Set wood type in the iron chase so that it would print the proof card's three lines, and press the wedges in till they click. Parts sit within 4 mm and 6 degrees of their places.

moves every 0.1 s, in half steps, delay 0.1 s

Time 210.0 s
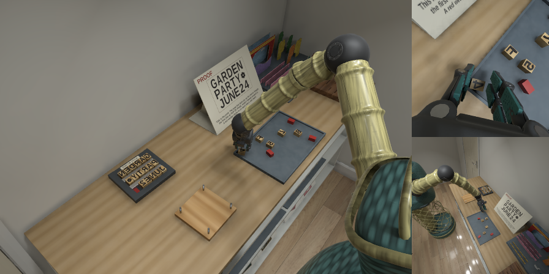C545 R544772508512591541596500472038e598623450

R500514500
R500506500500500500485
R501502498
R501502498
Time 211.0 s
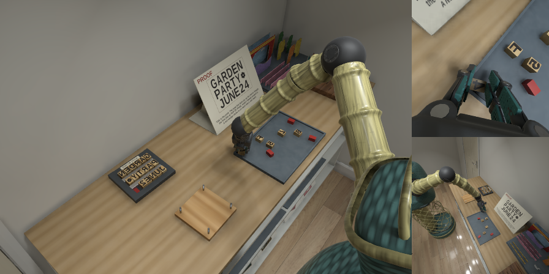C545 R544776508512591541596500472031e597626452

R498460499
R495448496498498499500e521472485
R478450491495488496500e520478489
R458462485491476494500e509490495
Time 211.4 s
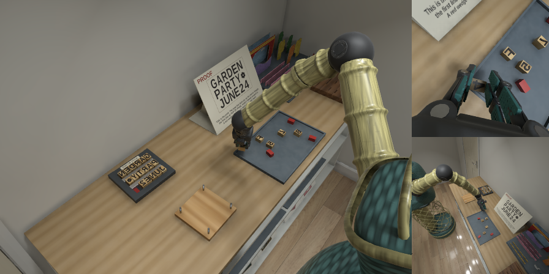C545 R543767507512591540596499473031e600621449

R428480475485460490500e494506504
R401496462479444487500e483526515
R385504454477434488500e479540520
R378502451475428492500e478548523
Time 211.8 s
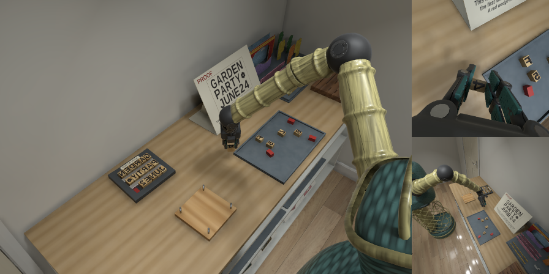C545 R526764501507595531599490508031e599622450

R377502448476424495500e477552525
R377502446479422498500e473556524
R379502442480422501500e469560522
R378500440481424503500e466562521
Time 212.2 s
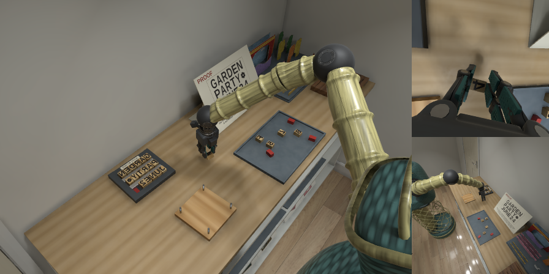C545 R499765490498599516578492562031e593633455

R380500439484424508500e462564519
R383502438485422511500e462562515
R385500436488422514500e458566513
R387498437489424517500e457568511
